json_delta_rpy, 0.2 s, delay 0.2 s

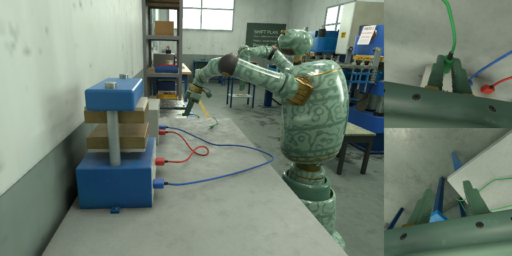R 421 -202 203, 0 0 -100, -1 100 0, 50. L 642 162 100, 30 20 -93, -53 84 0, 14. Base. Camera 131 1466 441, 33 -90 -29, -94 -35 3

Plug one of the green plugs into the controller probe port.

{"left": {"position": {"x": 13.5, "y": 8.0, "z": -14.9}, "rotation": {"roll": 0.3, "pitch": 0.0, "yaw": -1.0}, "grip": 0.00}}
